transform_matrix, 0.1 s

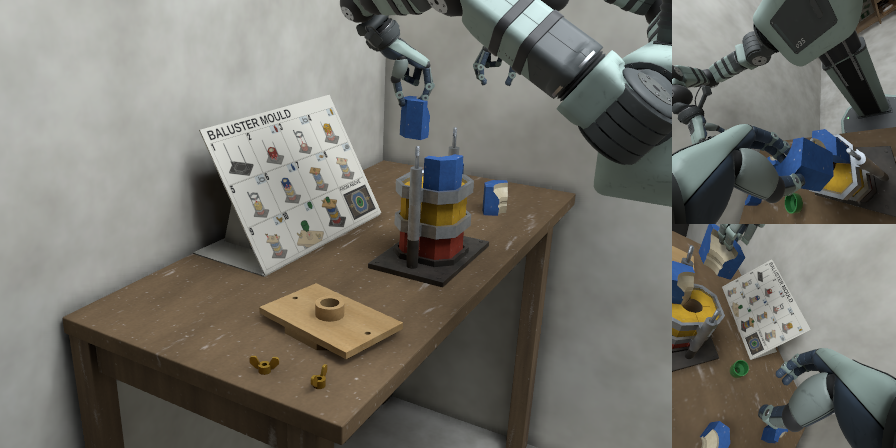R 433 -294 322, 1 0 -100, 94 34 1, 38, tips 13 14 104, 20 64 105, 5 65 105, -8 34 55. L 488 2 323, -1 0 -100, 71 70 -1, 20, tips 13 -23 104, 20 -56 105, 6 -56 105, -8 -36 47. Base. Camera -103 1221 598, 49 -79 -36, -85 -53 0
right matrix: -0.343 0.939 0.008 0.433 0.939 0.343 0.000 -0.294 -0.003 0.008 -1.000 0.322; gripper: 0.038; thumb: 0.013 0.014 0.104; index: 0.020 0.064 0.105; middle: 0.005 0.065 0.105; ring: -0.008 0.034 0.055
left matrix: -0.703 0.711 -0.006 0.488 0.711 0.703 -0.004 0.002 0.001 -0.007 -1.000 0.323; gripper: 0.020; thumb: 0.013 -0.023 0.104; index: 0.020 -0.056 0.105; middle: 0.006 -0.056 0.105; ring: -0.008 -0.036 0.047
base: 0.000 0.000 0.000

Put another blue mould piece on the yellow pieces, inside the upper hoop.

right matrix: -0.343 0.939 0.008 0.434 0.939 0.343 -0.001 -0.294 -0.003 0.007 -1.000 0.322
left matrix: -0.703 0.711 -0.005 0.489 0.711 0.703 0.000 0.002 0.003 -0.004 -1.000 0.313; gripper: 0.005; thumb: 0.015 -0.047 0.095; index: 0.019 -0.043 0.101; middle: 0.005 -0.043 0.100
